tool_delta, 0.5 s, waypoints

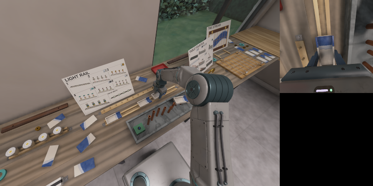R 147 670 464, 1 100 -1, 49 -1 -87, 50. Base. Head 60 54. Camera 717, 0 81 58, 100 0 0

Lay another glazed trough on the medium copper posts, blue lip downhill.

R503566431500499484490 B500500500 E498500
